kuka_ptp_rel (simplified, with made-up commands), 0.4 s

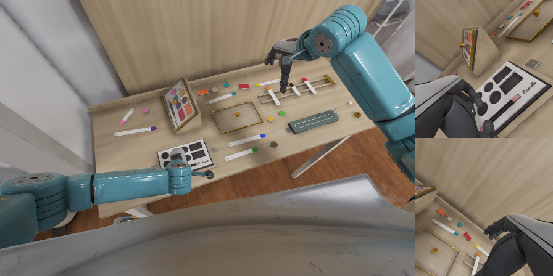R joints 27 43 -20 113 34 -85 30, 481 -301 294, 0 0 -100, 100 0 0, 96, tips 15 -12 123, 21 106 124, 4 106 125. L joints 41 14 -100 87 1 -77 106, 350 28 30, 0 0 -100, -99 -13 0, 15, tips 17 -26 107, 17 -69 108, 6 -43 68. Torso joints 521. Base. Camera 83 -13 710, 47 -9 -88, -19 -98 0

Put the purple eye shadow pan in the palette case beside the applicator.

R: PTP_REL {A1 -0.13, A2 0.05, A3 0.06, A4 -0.10, A5 0.04, A6 0.20, A7 -0.08}
L: PTP_REL {A1 4.55, A2 18.62, A3 -7.52, A4 15.70, A5 -4.94, A6 11.18, A7 -4.50}
L: GRIP(24.8)
L: SET_thumb({thumb_x 0.0, thumb_y 1.4, thumb_z 1.2})
L: SET_middle({middle_x 0.0, middle_y 0.1, middle_z 1.6})
